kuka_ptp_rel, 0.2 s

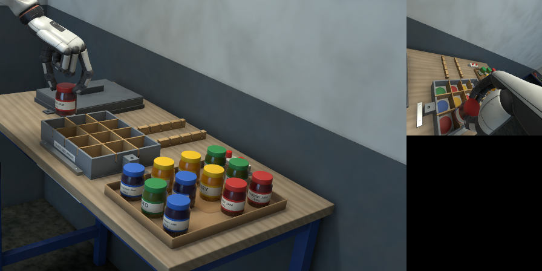R joints -38 -17 124 -64 78 66, 460 141 183, 4 -3 -100, 81 -58 5, 43, tips 21 33 176, 34 97 177, 9 97 178, -14 61 80, -31 60 72. Torso joints 401. Base. Camera 9 -1335 690, 49 79 -38, 87 -48 12

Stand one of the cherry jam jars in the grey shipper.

PTP_REL {A1 -2.99, A2 1.39, A3 0.88, A4 -0.31, A5 -0.54, A6 2.99}
GRIP(28.5)
